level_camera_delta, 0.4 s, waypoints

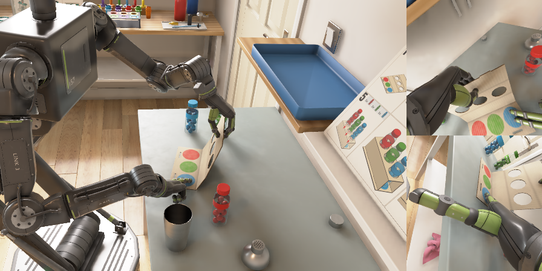R -19 873 837, 28 95 -11, 38 -1 92, 96, tips 123 4 33, 25 152 84, 1 161 91, -10 38 59, -28 36 54. L 106 688 994, -10 98 -17, -99 -8 8, 0, tips 17 -49 118, 21 -61 124, 4 -60 126, -12 -65 121, -27 -86 110. Base. Camera 1610, 5 57 82, 100 -9 0

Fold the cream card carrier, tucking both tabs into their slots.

R497514494490501505500t500500500i512490513m512489513r500500500l500500500 L497503500500500497500t501489495i499507498m500512496r500502500l500500500
